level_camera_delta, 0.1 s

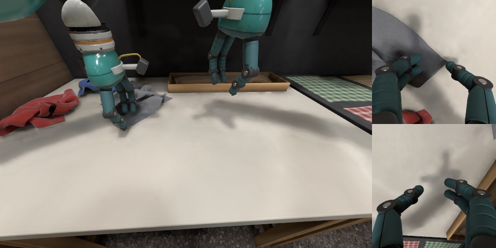R 91 107 273, 0 100 10, -39 -9 92, 36, tips 0 -27 146, 12 26 147, -12 26 147. L -158 187 263, 0 100 5, 6 5 -100, 42, tips 0 30 146, 12 -29 147, -12 -29 147. Base. Head -3 40. Camera 223, 0 64 77, 100 0 0

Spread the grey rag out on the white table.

R500500500500500500501t500500500i500500500m500500500 L500500500500500500498t500499500i500501499m500502499 B500500500 E501499
